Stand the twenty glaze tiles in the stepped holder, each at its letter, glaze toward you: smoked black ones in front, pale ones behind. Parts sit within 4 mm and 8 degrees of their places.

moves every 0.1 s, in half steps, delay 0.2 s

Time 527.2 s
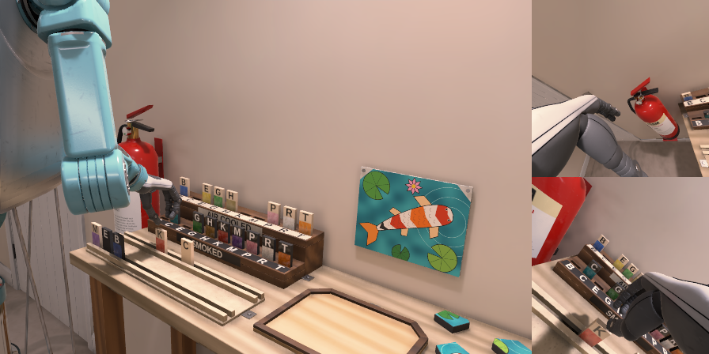C515 R439596511513598516563479575020t515529624i521565626m504564625e437545414 L376510540500600500491500400096t515512623i521394624m504394625e304440517

hold
hold
hold
R501500502
hold
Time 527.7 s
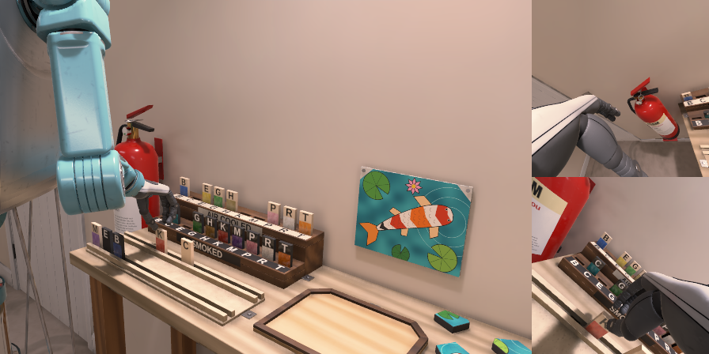C515 R438598510513598516562479575020t515529624i521565626m504564625e436545414 L376510540500600500491500400096t515512623i521394624m504394625e304440517

hold
hold
R500520500t500505500i501493499m500496500
R500538500500498500500
R500542500i500494499m500496500
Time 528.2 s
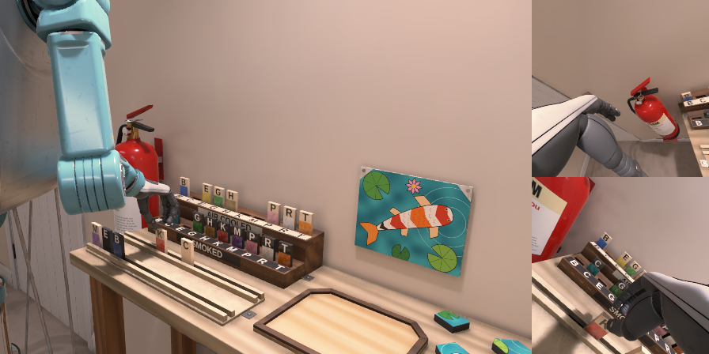C515 R438598510513598516562479575019t515530624i521564626m504564625e436545414 L376510540500600500491500400096t515512623i521394624m504394625e304440517

R500534500t500504500i500496500m500496500
R501520498t500504500i500496500m500496500
R500508500t500499500i500498500m500496500
Ri500501500m500495500
Rt500504499i499497499m500500499
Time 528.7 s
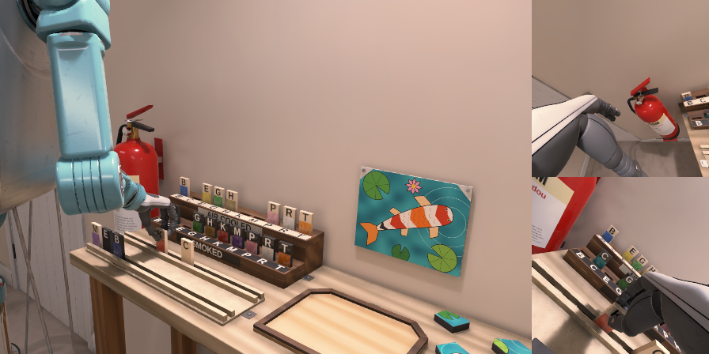C515 R438606510513598516562479576007t515535624i521557626m504558625e435546415 L376510540500600500491500400096t515512623i521394624m504394625e304440517

Rt501513497i499493498m500499499
R500496500t502518494i499490496m500498498
R500474500t502518494i499489496m500495498
R502448501i499488496e514494494
R506420502e521494493
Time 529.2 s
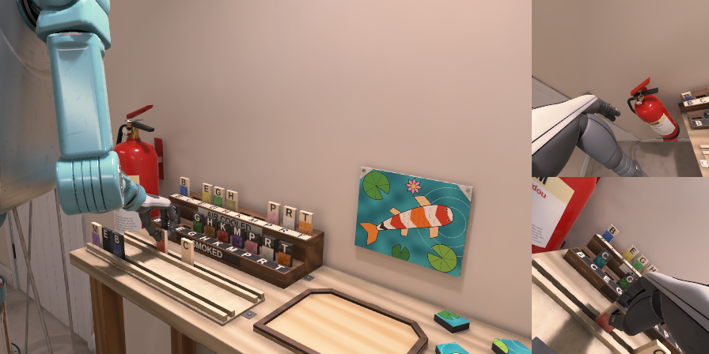C515 R438606510513598516562479576004t515537624i521556625m504557625e435546415 L376510540500600500491500400096t515512623i521394624m504394625e304440517

R515404506t502516494i500488495e523496498
R535412516e532496511
R559432527498500501500
R581456537
R596472543
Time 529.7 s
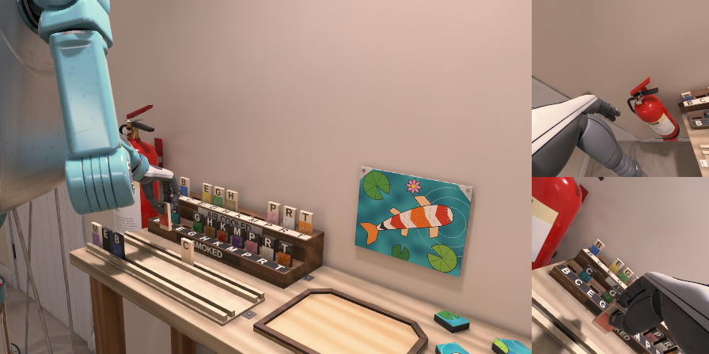C515 R442587512513598516562479576004t515537624i521555625m504557625e441545415 L376510540500600500491500400096t515512623i521394624m504394625e304440517

R602480545
R604480546500502500500e565482541
R604480546
R602480545
R594488543500500500500
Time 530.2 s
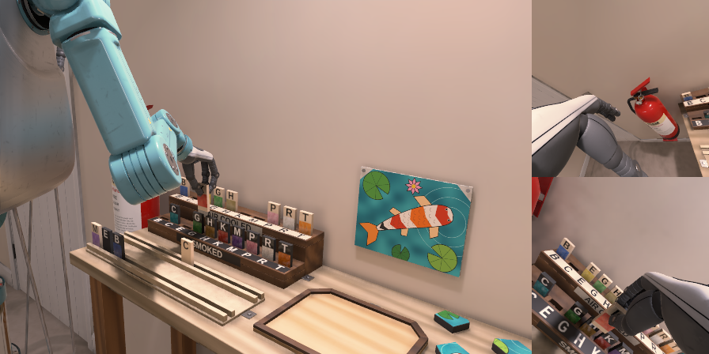C515 R466579523512598515562481576004t515537624i521555625m504557625e456542424 L376510540500600500491500400096t515512623i521394624m504394625e304440517

R585500538
R558524524
R530542512500500500500
R507534504
hold
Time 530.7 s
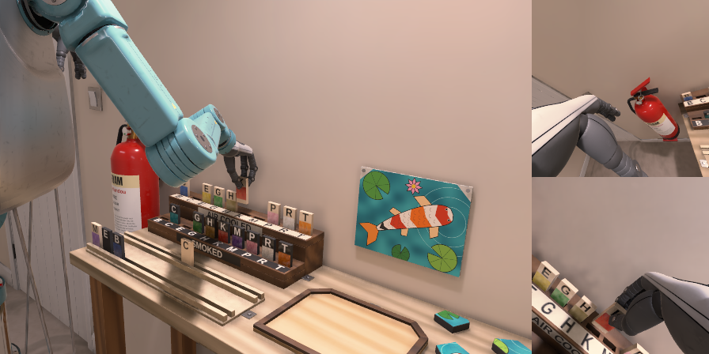C515 R489580533512598514563482576004t515537624i521555625m504557625e466537434 L376510540500600500491500400096t515512623i521394624m504394625e304440517

R498502499
hold
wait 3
R501500498
hold
hold
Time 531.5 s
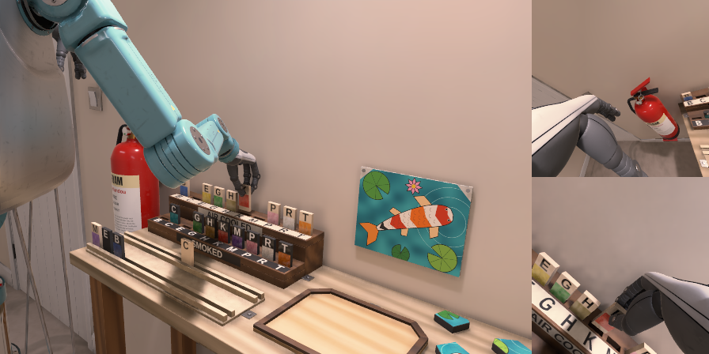C515 R490583533512598514563482576004t515537624i521555625m504557625e466538434 L376510540500600500491500400096t515512623i521394624m504394625e304440517

hold
R498502499500502500500
R498506501500506500500
R498510501502508501500
R499512502
R500512500
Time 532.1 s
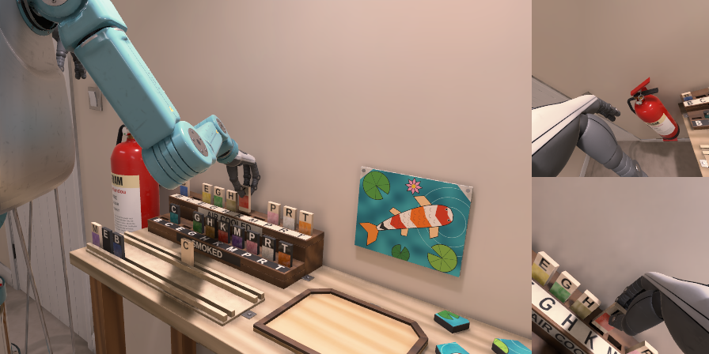C515 R489583533512598514565482574004t515537624i521555625m504557625e465538435 L376510540500600500491500400096t515512623i521394624m504394625e304440517

R500512500
R500512500
R500512500
R500510500
R500510500
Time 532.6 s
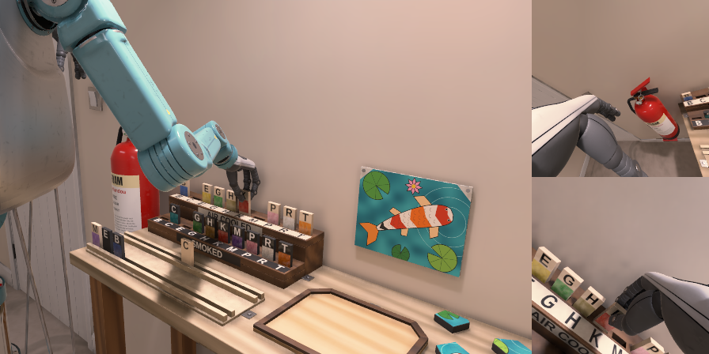C515 R489587533512598514566481573004t515537624i521555625m504557625e463540435 L376510540500600500491500400096t515512623i521394624m504394625e304440517

R500512500
R500512500
R500508500
hold
hold
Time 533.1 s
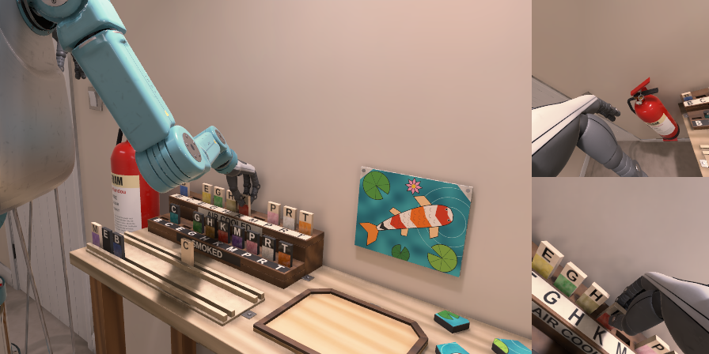C515 R490590533512598515566481573004t515537624i521555625m504557625e462541436 L376510540500600500491500400096t515512623i521394624m504394625e304440517

R498502499t501512496i499492497m500496498
R499502498t500503499i500498499m500499499
Rt500499500i500501500m500501500
R500498500t500499500i500501500m500502500
R500480500t500498500i500502500m500502500e511492499
R500456500498498501500t500498500i500502500m500502500e525482499
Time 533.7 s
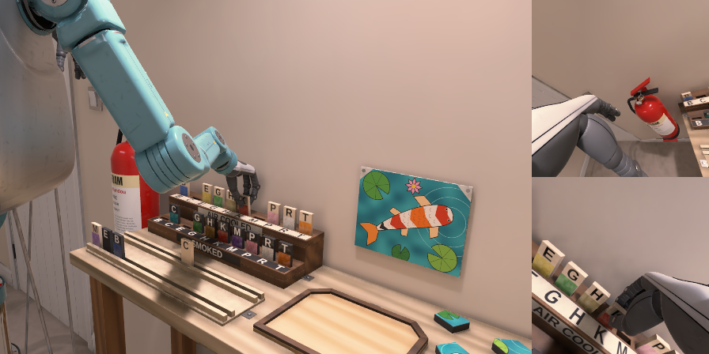C515 R489590533512598515566481573007t515535624i521557625m504558625e462541435 L376510540500600500491500400096t515512623i521394624m504394625e304440517

R501432498485480510500t500495500i500506500m500505500
R497422495469458520500i500506500
R487432488456436523500
R475452478450420521500t501499500
R467478468454408514500e557430535
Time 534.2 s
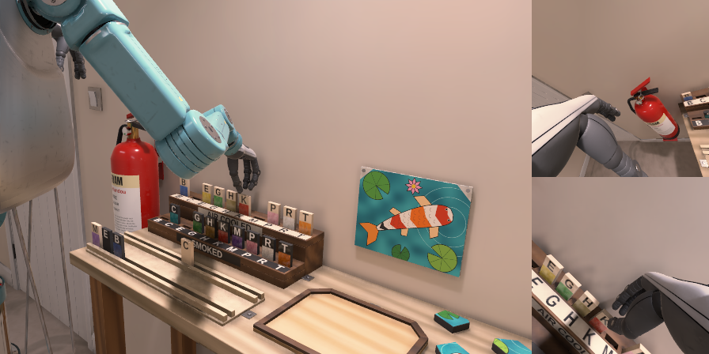C515 R489578532504600505556494583016t514531624i521562625m504563625e474532436 L376510540500600500491500400096t515512623i521394624m504394625e304440517

R461498460465400507500e533454524
R459514455481396501500e519472507
R461522454494394500500e512480495
R463530454498394501500e505490495
R462534456499394502500
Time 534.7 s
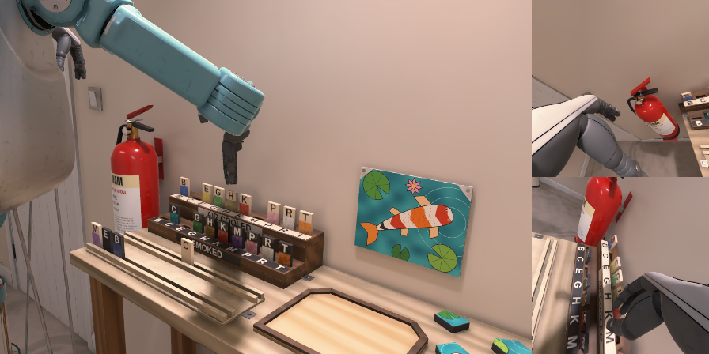C515 R480573523507596473477528593019t515530624i521564625m504564625e487515443 L376510540500600500491500400096t515512623i521394624m504394625e304440517

R464534457499394502500
R466534457500394500500
R468536458501394502500
R468536458502394509500
R472536459498396520500
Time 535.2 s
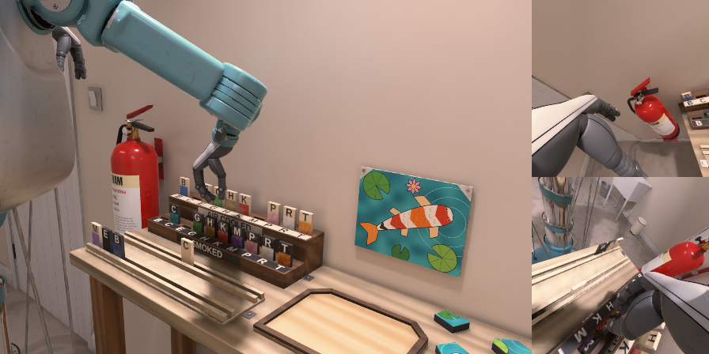C515 R470582510528596492408529526019t515530624i521564625m504564625e488515443 L376510540500600500491500400096t515512623i521394624m504394625e304440517

R473536461491400531500
R475536464480408542500
R474536466470416548500
R472538467470438539500
R471536469478460527500
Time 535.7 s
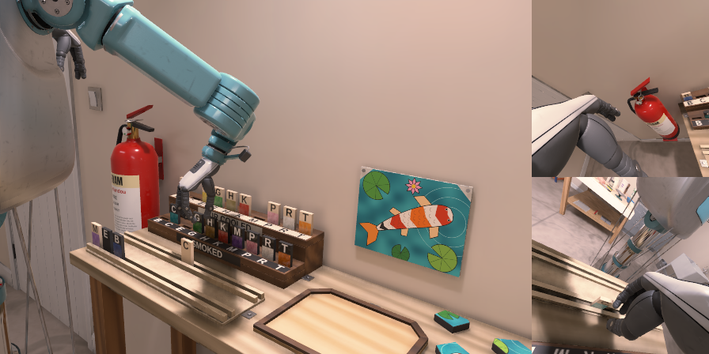C515 R462592500501600500419501442019t515530624i521564625m504564625e481522455 L376510540500600500491500400096t515512623i521394624m504394625e304440517

R483524479489480511500
R494508492495494503500
R501502498
hold
hold
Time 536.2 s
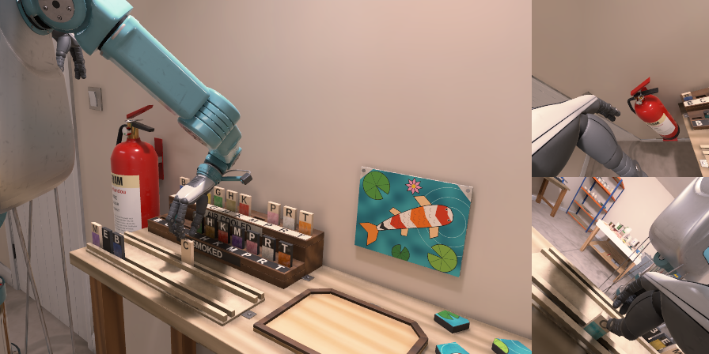C515 R457598494486598484438479425019t515530624i521564625m504564625e475526461 L376510540500600500491500400096t515512623i521394624m504394625e304440517

hold
hold
R500520500t500503500i500497500m500498500
R500538500500498500500t500505500i500495500m500496500
R499542502t500505500i500495500
R499534502t500505500i500495500m500496500
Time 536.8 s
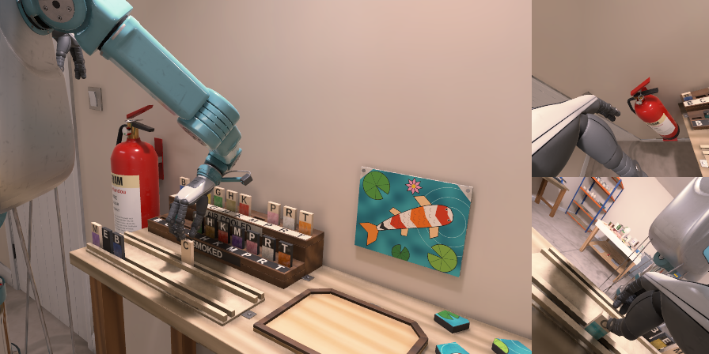C515 R457601494487598484438479425016t515531624i521562625m504563625e473527462 L376510540500600500491500400096t515512623i521394624m504394625e304440517

R500520500t500504500i500495500m500496500
Rt500505500i500495500m500496500
Rt500499500i499500500m500495501
Rt500506498i499495498m501499499
Rt501513495i499491496m501498498
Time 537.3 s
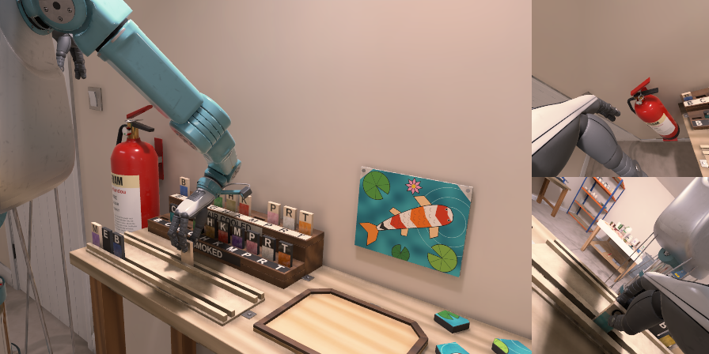C515 R457606494487598484438479424006t515536625i522557626m504557625e471529464 L376510540500600500491500400096t515512623i521394624m504394625e304440517

R500496500t502519493i499489495m501497497
R498476499m500496498
R500454500503504497500i499489496m500495498
R499434502512520487500
R496420505523536477500t502516494
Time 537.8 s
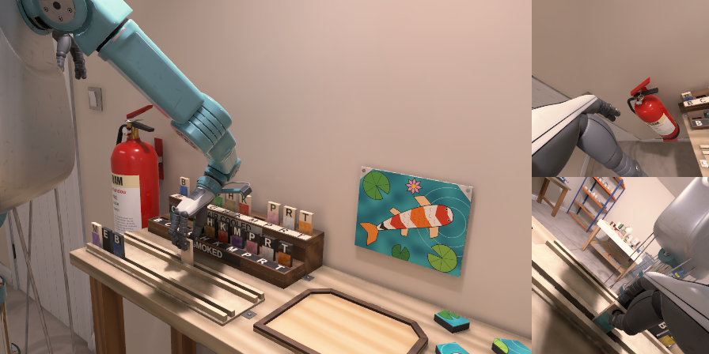C515 R457605494487598484438479424004t515537624i521556625m504557625e472528463 L376510540500600500491500400096t515512623i521394624m504394625e304440517

R494418515528554466500
R488426534528572458500
R486444558522588458500
R485464577514598466500
R488478588504604478500
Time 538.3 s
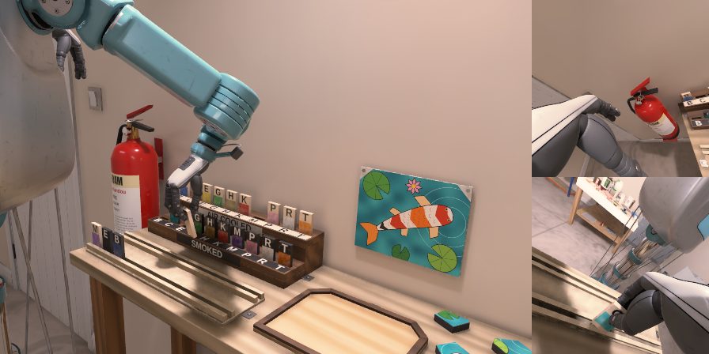C515 R457584500515599505410515459004t515537624i520556625m504557625e486516445 L376510540500600500491500400096t515512623i521394624m504394625e304440517

R491484593500608492500
R495484592501610498500
R496484590500608500500e463536535
R496482590500608500500e457538542
R496484590500608500500
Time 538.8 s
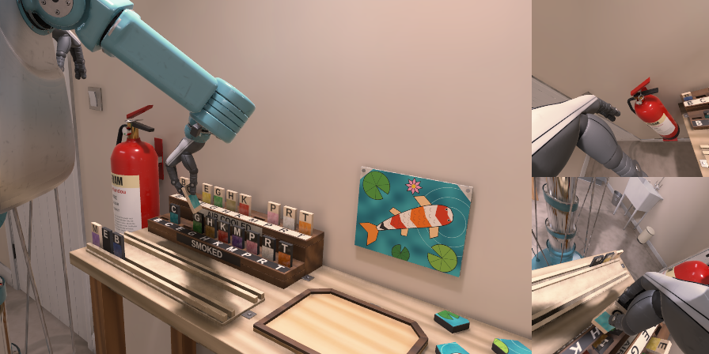C515 R455578523525596485418529548004t515537624i520556625m504557625e480524453 L376510540500600500491500400096t515512623i521394624m504394625e304440517

R496484588502608501500
R497484586506608502500
R497484584518606501500
R496484582533600495500
R493494577545592488500
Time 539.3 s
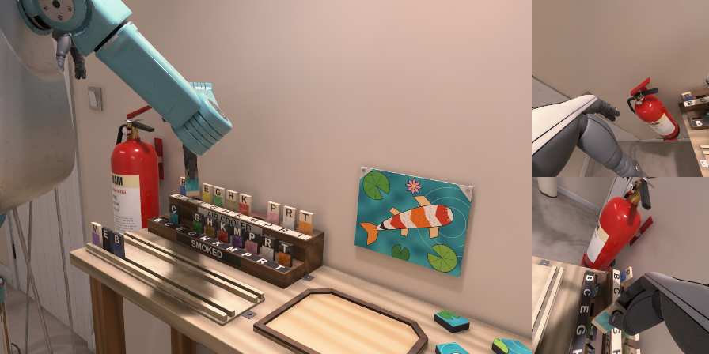C515 R453574545501596474494526596004t515537624i520556625m504557625e467531466 L376510540500600500491500400096t515512623i521394624m504394625e304440517

R491512570552582479500
R489536553544562477500
R490556528528538481500
R495554511514518487500
R499530502
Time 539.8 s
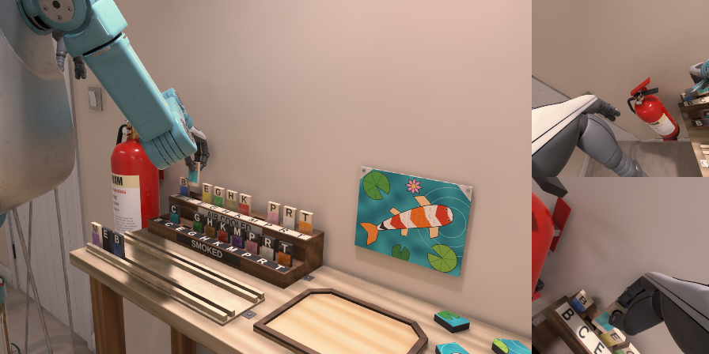C515 R451577564507599510560487579004t515537624i520556625m504557625e449540468 L376510540500600500491500400096t515512623i521394624m504394625e304440517

hold
R499502498
hold
R500502500
R501506498502498499500
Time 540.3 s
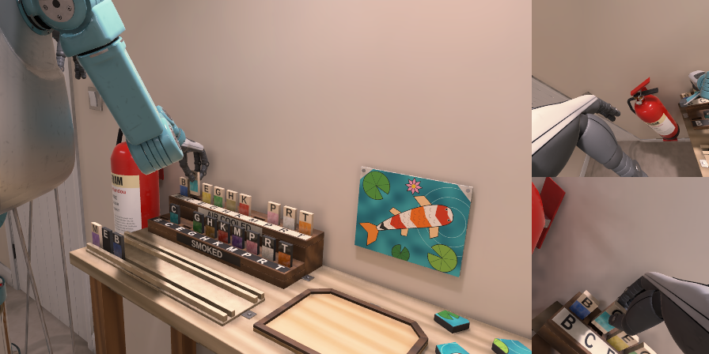C515 R451582565512598514563482576004t515537624i520556625m504557625e447541468 L376510540500600500491500400096t515512623i521394624m504394625e304440517

R501510498504498499500
R501512498504500499500
R501512498504500499500
R500512500
R500510500
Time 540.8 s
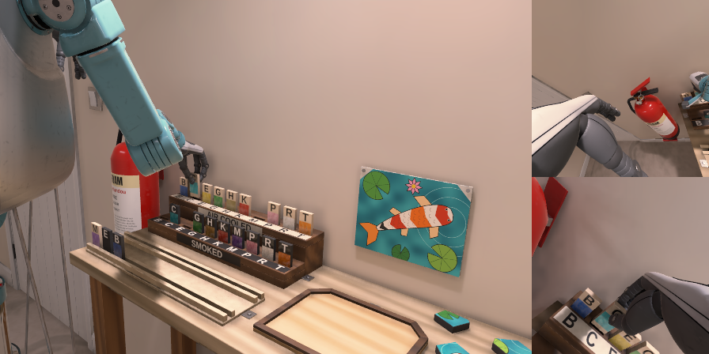C515 R451584565512598516562480576004t515537624i520556625m504557625e447542467 L376510540500600500491500400096t515512623i521394624m504394625e304440517

R500510500
R500512500
R500512500
R500512500
R500512500
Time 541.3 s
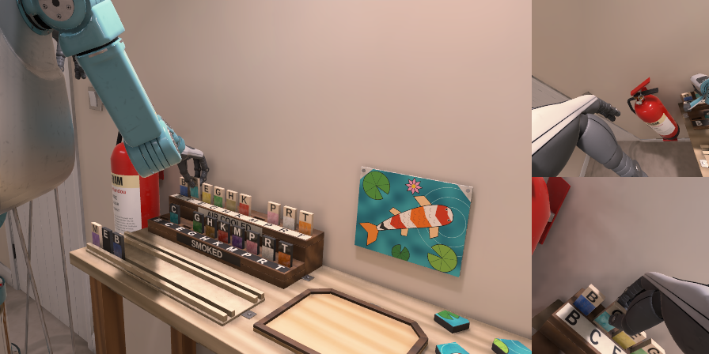C515 R451588565512598517562479576004t515537624i520556625m504557625e446542466 L376510540500600500491500400096t515512623i521394624m504394625e304440517

R500512500
R500508500
hold
hold
R499502498t501510497i500493498m500497499
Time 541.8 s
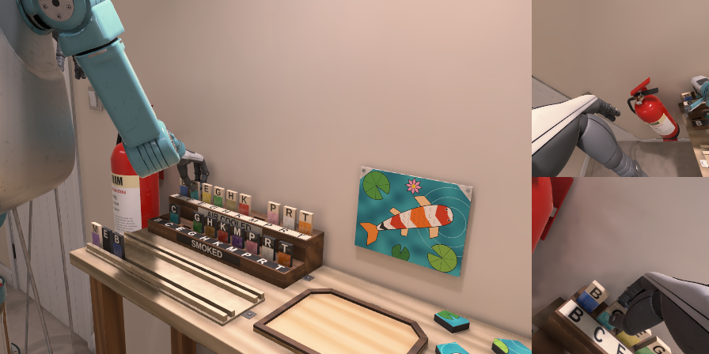C515 R451590565512598517562479576004t515537624i520556625m504557625e446543466 L376510540500600500491500400096t515512623i521394624m504394625e304440517

Rt500502500i500499500m500499500
Rt500499500i500501500m500501500
R498498499t500499500i500501500m500502500
R498480499t500498500i500502500m500502500
R500454500498498501500t500498500i500502500m500503500
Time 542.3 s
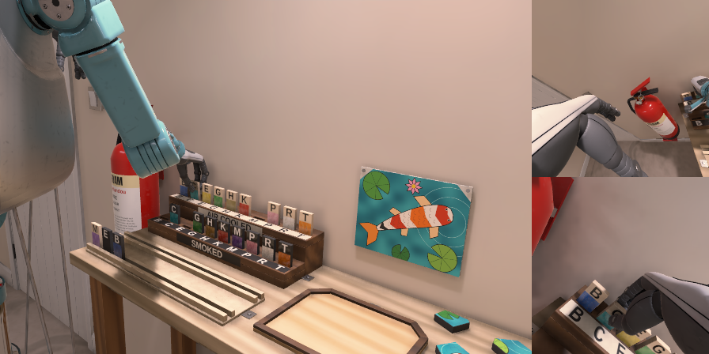C515 R451590565512598517562479576007t515536624i520558626m504558625e446543466 L376510540500600500491500400096t515512623i521394624m504394625e304440517

R502422499485482510500t500495500i500506500m500505500
R497404495470462519500e563462528
R482420483457438521500t500496500
R468454466449420519500
R455490454453408512500
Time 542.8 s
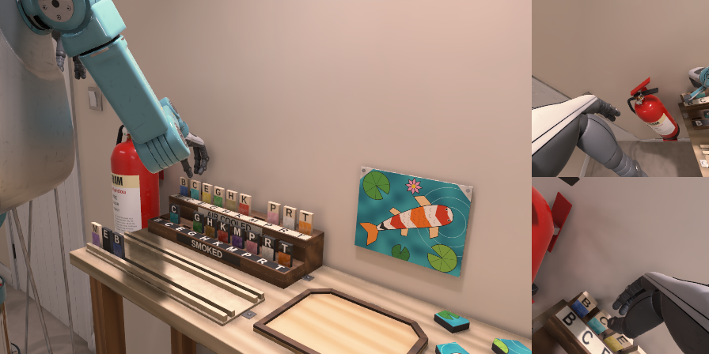C515 R450574563502600504548495588017t515531624i521564626m504564625e456536470 L376510540500600500491500400096t515512623i521394624m504394625e304440517

R449518446463400504500
R446532441477394500500
R446534439490392499500
R445536437498392501500
R446536435499392502500
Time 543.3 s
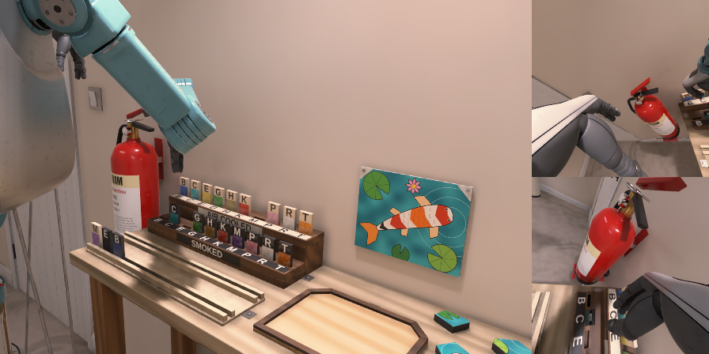C515 R439574551507596475474527593019t515529624i521564626m504564625e463531473 L376510540500600500491500400096t515512623i521394624m504394625e304440517

R446536435500392500500
R447536435500392500500
R449536436499392502500
R452534435500394508500
R453534437496398522500
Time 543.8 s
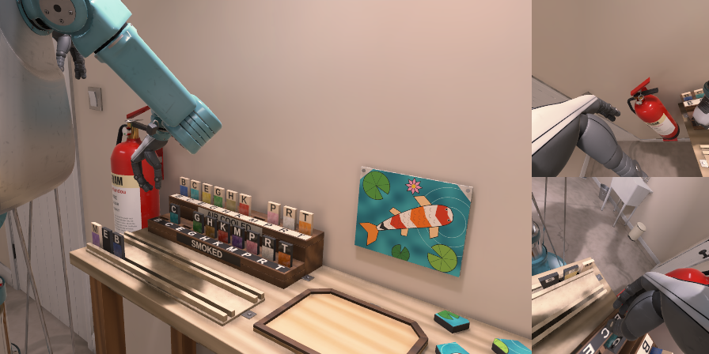C515 R424584533527596494406528522019t515529624i521564626m504564625e465530470 L376510540500600500491500400096t515512623i521394624m504394625e304440517

R455534438488402536500
R456536442474408547500
R455536444468418549500
R456534450473444538500
R460530456481468522500
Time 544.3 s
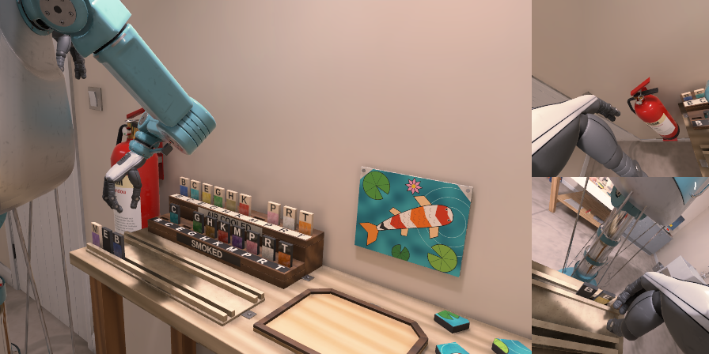C515 R411593517499600497421497438020t515529624i521565626m504564625e457532476 L376510540500600500491500400096t515512623i521394624m504394625e304440517

R477520471
R493508490498496501500
hold
hold
hold
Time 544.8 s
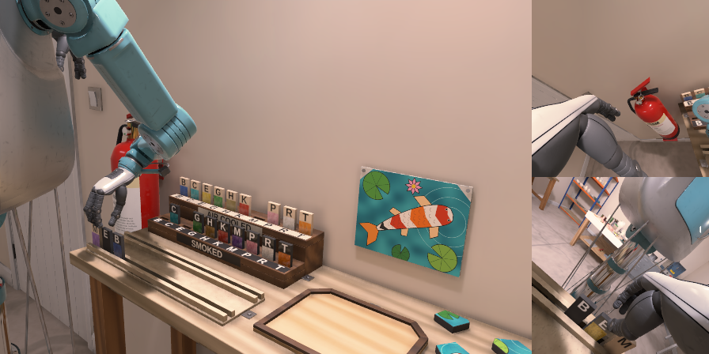C515 R404598509487598484438479425020t515529624i521565626m504564625e452534478 L376510540500600500491500400096t515512623i521394624m504394625e304440517

R500498500
R500502500t501504500i501495499m500497500
R500520500t501506500i501493499m500495500
R500536500t500506500m500495500
R500540500500498500500t500505500i500495500m500495500
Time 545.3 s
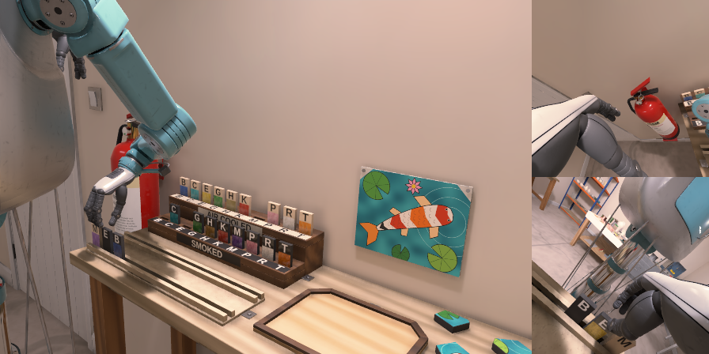C515 R404599509487598484438479425016t515531624i521562626m504562625e451534478 L376510540500600500491500400096t515512623i521394624m504394625e304440517

R500534500t500505500i500496500m500495500
R498520499t500499500i500501500m500495500
R500508500t500504498i499498499m500499499
Rt501511496i499494498m500498498
Rt502518494i499490496m500496497
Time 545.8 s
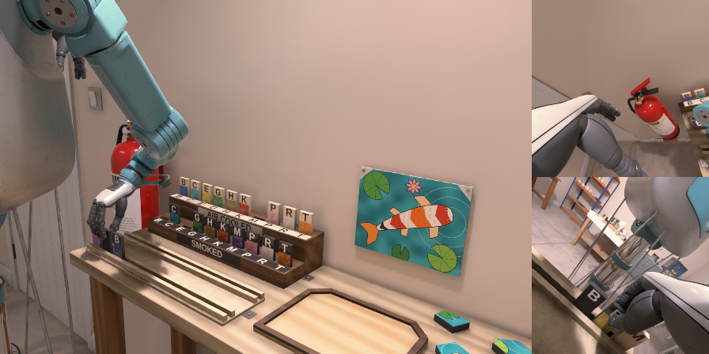C515 R404606509487598484438479424007t515535625i522558625m504556626e447535480 L376510540500600500491500400096t515512623i521394624m504394625e304440517

Rt502517494i499489496m500494497
R500496500
R500476500
R500454500503504497500
R502440499513522485500
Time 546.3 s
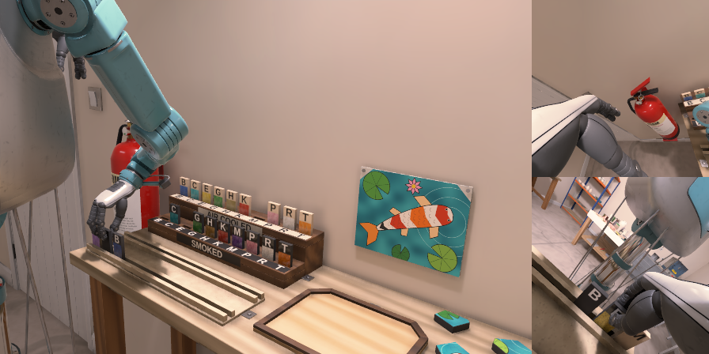C515 R404606509487598484438479424004t515537624i521556625m504557625e447535479 L376510540500600500491500400096t515512623i521394624m504394625e304440517

R504436499523538475500
R511438505528554466500
R520450516528570460500e551492450
R530464527521586460500e535496458
R539480538511596468500e519500468
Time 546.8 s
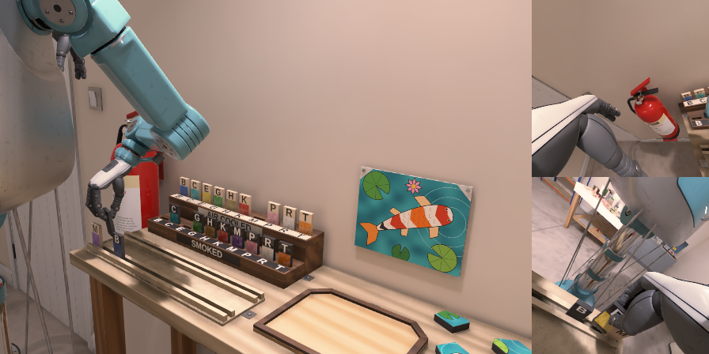C515 R406592510502600500420502440004t515537624i520556625m504556625e461534470 L376510540500600500491500400096t515512623i521394624m504394625e304440517

R548492543502600478500
R552496544499602489500
R554496544499604496500
R554496544500604500500
R554496544500604500500
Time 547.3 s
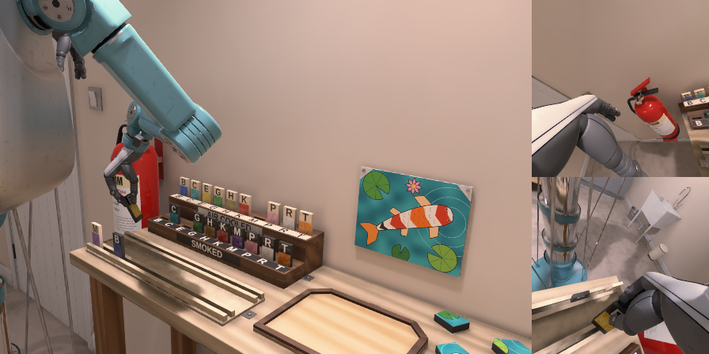C515 R419587520528596491409529529004t515537624i520556625m504556625e467534460 L376510540500600500491500400096t515512623i521394624m504394625e304440517

R555496542500604500500
R557494543500602500500e479520488
R557494541504602501500
R556496538513602499500
R554496536526598497500
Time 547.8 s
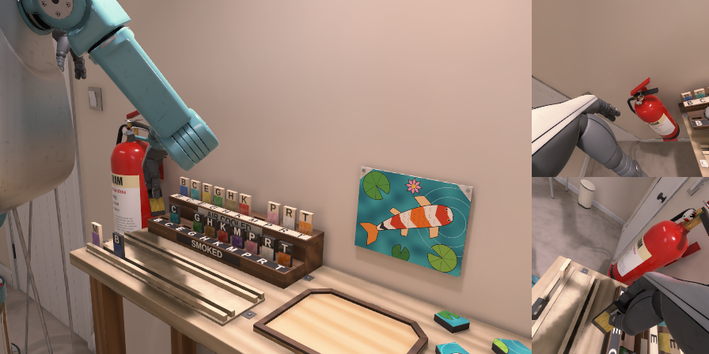C515 R432585530511596473461529587004t515537624i520556625m504556625e465536457 L376510540500600500491500400096t515512623i521394624m504394625e304440517

R550504530540594492500
R543524524550588483500t501516494i500489496m501495498
R529544516548572476500
R512558510535546479500
R501552504521524485500
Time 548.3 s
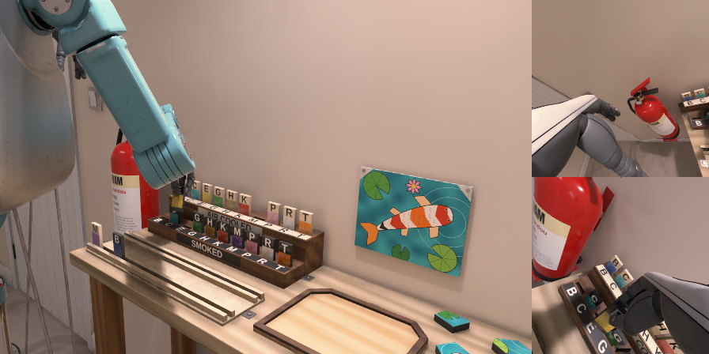C515 R447588540501600502551498586004t515537624i521556625m504557625e449546446 L376510540500600500491500400096t515512623i521394624m504394625e304441517

R498530501
hold
hold
hold
R498500499
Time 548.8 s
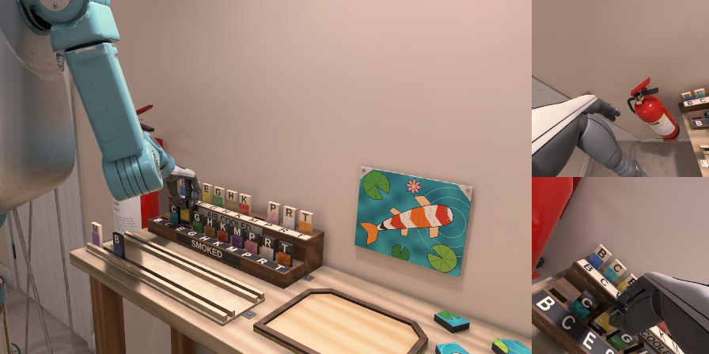C515 R448596542511598514563482576004t515537624i521556625m504557625e443549445 L376510540500600500491500400096t515512623i521394624m504394625e304440517

hold
R500504500502500499500
R501508498503502497500
R499510498503504497500
R499512498502504499500
R501512498
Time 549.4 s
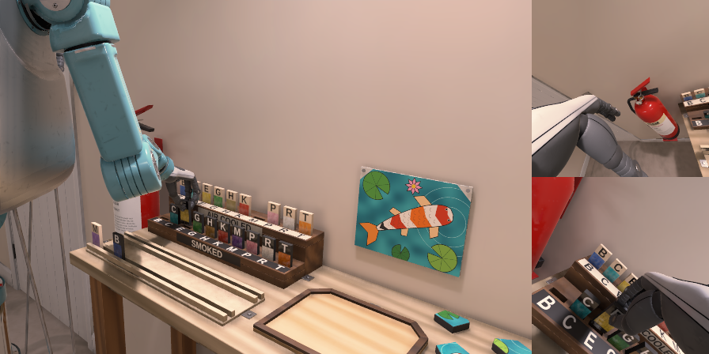C515 R448598542513598515564480575004t515537624i521556625m504557625e441549444 L376510540500600500491500400096t515512623i521394624m504394625e304441517

R500512500
R500512500
R500512500
R500510500
R500512500
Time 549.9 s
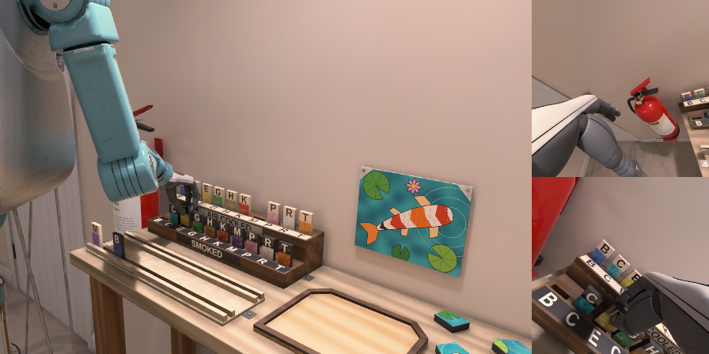C515 R448600541513598516564479574004t515537624i521556625m504557625e441549444 L376510540500600500491500400096t515512623i521394624m504394625e304441517

R500512500
R500512500
hold
hold
R498502499t502514495i499491496m500495498
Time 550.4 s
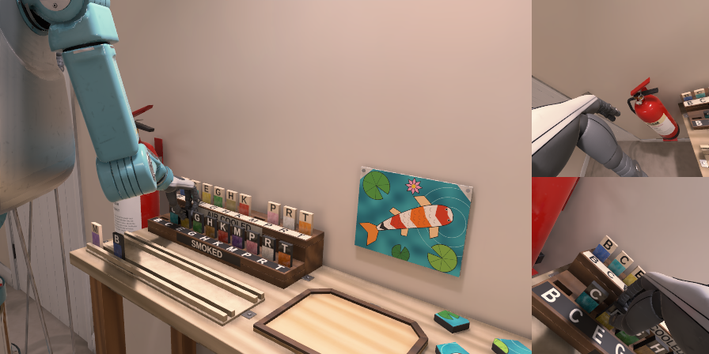C515 R448603542514598516564479574004t515537624i521556625m504557625e440549444 L376510540500600500491500400096t515512623i521394624m504394625e304440517

R499502498t501506498i500496498m500498499
Rt500499500i500501500m500501500
R498498499
R500478500t500499500i500502500m500502500
R498454499t500498500i500502500m500502500
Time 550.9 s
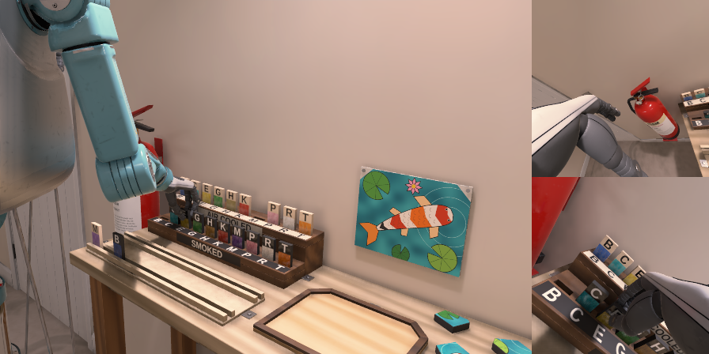C515 R448603541513598516564479574007t515535624i521557625m504558625e440549444 L376510540500600500491500400096t515512623i521394624m504394625e304441517

R496424493t500496500i500504500m500504500e515496490
R486408482t500495500i500505500m500505500e514496485
R467422462
R448452440500498500500i500503500
R436486424t501499500
